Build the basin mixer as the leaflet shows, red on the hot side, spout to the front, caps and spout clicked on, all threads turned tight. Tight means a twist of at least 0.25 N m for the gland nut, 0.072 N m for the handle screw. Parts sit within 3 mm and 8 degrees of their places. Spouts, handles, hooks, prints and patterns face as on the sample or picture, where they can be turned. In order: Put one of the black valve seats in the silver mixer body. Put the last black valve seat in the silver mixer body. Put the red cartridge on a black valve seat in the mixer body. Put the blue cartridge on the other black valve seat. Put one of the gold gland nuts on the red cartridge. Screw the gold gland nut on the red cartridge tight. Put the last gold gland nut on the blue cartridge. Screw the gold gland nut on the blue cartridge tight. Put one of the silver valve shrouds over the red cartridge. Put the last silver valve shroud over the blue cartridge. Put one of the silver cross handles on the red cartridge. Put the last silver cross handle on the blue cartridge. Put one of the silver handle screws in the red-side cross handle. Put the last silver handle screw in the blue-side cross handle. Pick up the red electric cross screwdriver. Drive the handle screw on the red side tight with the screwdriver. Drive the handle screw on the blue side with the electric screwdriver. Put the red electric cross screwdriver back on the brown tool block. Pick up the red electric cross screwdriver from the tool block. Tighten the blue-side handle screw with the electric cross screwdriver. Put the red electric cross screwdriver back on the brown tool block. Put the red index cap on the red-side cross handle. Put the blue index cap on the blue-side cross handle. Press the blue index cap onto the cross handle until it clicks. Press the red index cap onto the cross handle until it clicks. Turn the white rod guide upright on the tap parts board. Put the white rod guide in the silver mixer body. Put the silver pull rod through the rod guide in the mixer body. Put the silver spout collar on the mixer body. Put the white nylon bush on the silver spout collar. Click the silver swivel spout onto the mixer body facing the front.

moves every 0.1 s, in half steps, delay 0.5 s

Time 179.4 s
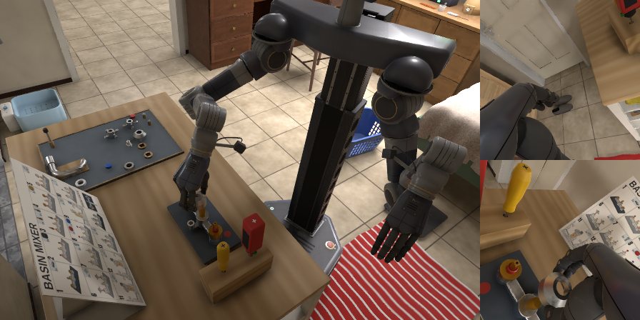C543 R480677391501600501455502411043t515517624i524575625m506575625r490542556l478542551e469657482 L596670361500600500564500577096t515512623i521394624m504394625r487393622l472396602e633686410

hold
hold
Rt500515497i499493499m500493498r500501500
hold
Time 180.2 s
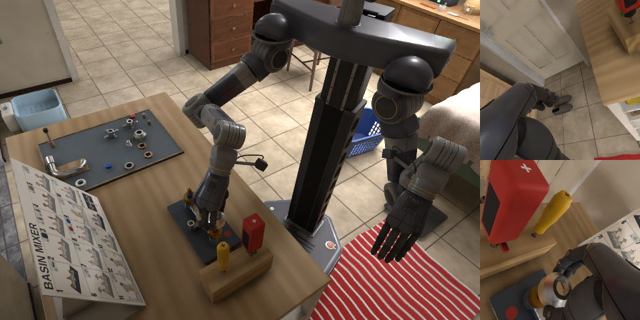C543 R490682382501600501459501409043t515517624i524575625m506575625r490542556l478542551e473658474 L596670362500600500564500577096t515512623i521394624m504394625r487393622l472396602e633686410

hold
hold
R498504502
R498508500500500502500
R498508500e496498501
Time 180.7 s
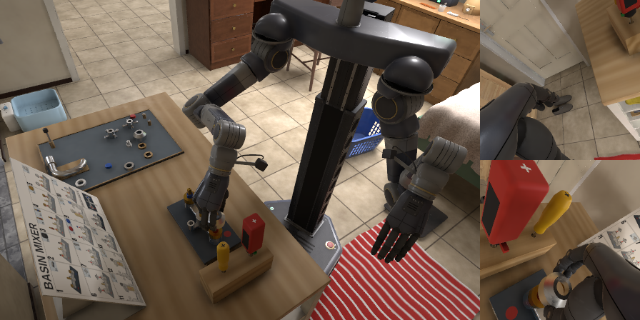C543 R489682382501600501459501409043t515517624i524575625m506575625r490543556l478542551e473659475 L596670361500600500564500577096t515512623i521394624m504394625r487393622l472396602e633686410

R500504502
R498506502
R500512502
R501520504
R501524504
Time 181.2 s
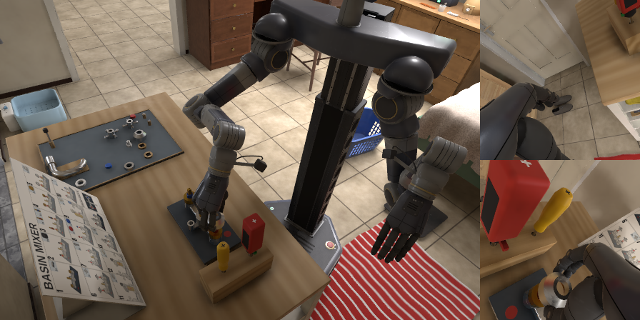C543 R489683382500600501459501409043t515517624i524575625m506575625r490543556l478542551e473659475 L596670361500600500564500577096t515512623i521394624m504394625r487393622l472396602e633686410

R500530502
R500534502
R500532502
R500526502498500500500
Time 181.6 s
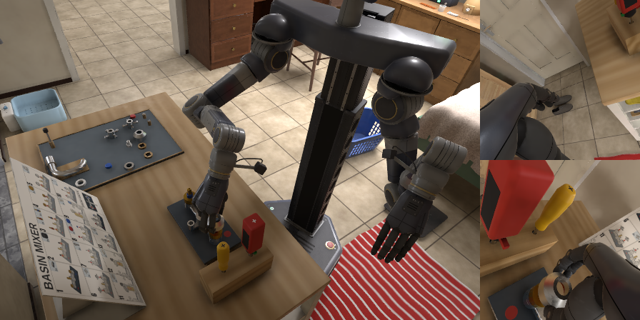C543 R489686382500600501459501409043t515517624i524575625m506575625r490543556l478542551e473660476 L596670361500600500564500577096t515512623i521394624m504394625r487393622l472396602e633686410

R500520502
R500516502
Re498498500
R498502502
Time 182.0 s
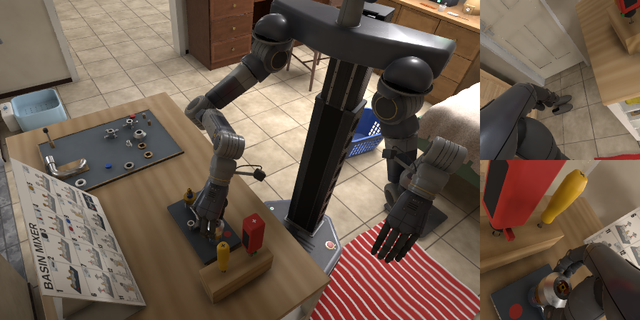C543 R489693382500600501459501409043t515517624i524575625m506575625r490543556l478542551e475664478 L596670361500600500564500577096t515512623i521394624m504394625r487393622l472396602e633686410

hold
hold
Rt501511498i499495499m500495499
Rt500504500i500498500m500498500
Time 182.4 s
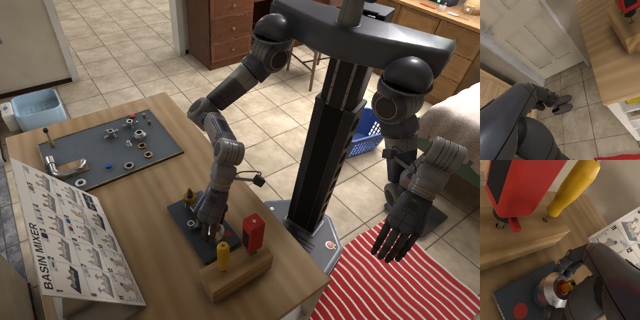C543 R489697382500600501459500409043t515517624i524575625m506575625r490543556l478542551e476665479 L596670362500600500564500577096t515512623i521394624m504394625r487393622l472396602e633686410

Rt500499500i500501500m500501500
Rt500498500i500502500m500502500
Rt500497500i500504500m500503500
Rt500496500i500504500m500504500
Rt500496500i500505500m500505500r500498503l500499503
Rr500498506
Rr500500505l501498506
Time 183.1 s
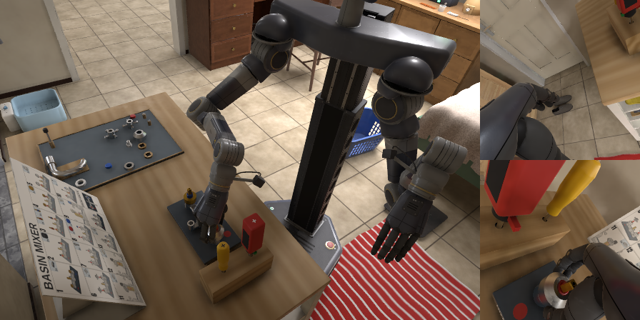C543 R489697382500600501459500409045t515516624i524576625m506576625r490543556l478542551e475665479 L596670361500600500564500577096t515512623i521394624m504394625r487393622l472396602e633686410

Rr500500503l500499503
Rr500500502
Rr500500502l500500502
Rr500500502
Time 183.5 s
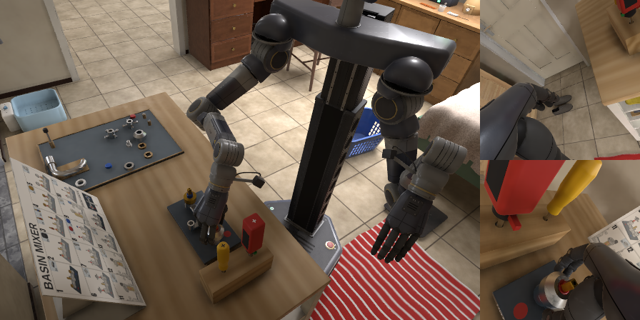C543 R489697382500600501459501409055t515511624i524582625m506582625r490541559l478541553e475665479 L596670361500600500564500577096t515512623i521394624m504394625r487393622l472396602e633686410

Rr500500502
Rl500500502
R500496502r500499501
R501480504r500499501l501500501
R501460504
R499438506500502500500r500500501
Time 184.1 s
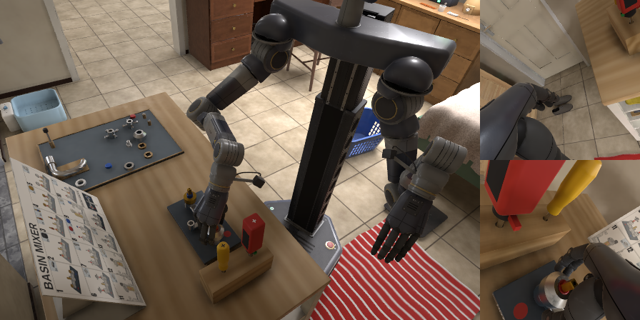C543 R489697382500600501459500409056t515511624i524582625m506582625r490541564l478539558e475665479 L596670361500600500564500577096t515512623i521394624m504394625r487393622l472396602e633686410

R493426514500504500500t500496500i500504500m500504500e481466488
R474436541500512500500
R454456570500520500500
R444480588500524500500
R440500596500526500500m500501500e495522579
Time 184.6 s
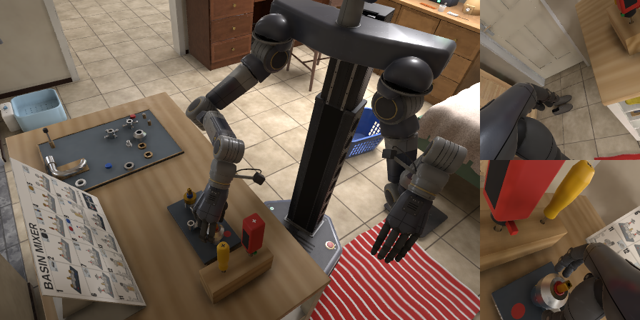C543 R489692382500600501459500409056t515511624i524582625m506582625r490540565l479539559e474662477 L596670361500600500564500577096t515512623i521394624m504394625r487393622l472396602e633686410

R438510596502526500500e500524584
R437510594502528500500e508524580
R439510594500528500500e515524577
R441508593500530500500e521522575
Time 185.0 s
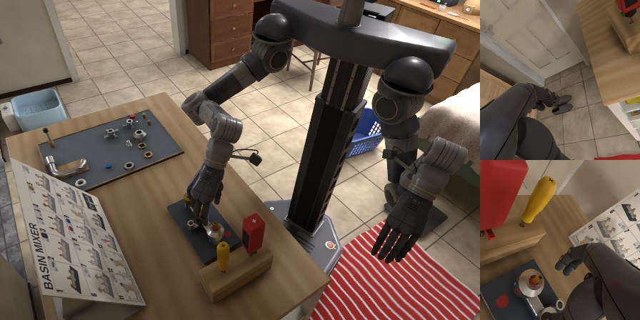C543 R482680393499600500449500414064t515507624i524586625m506586625r490541566l479539559e470661485 L596670361500600500564500577096t515512623i521394624m504394625r487393622l472396602e633686410

R439508594500530500500e526520570
R439508594502530500500e528518568
R439510594502530500500e532518562
R439508594500532500500e536516558
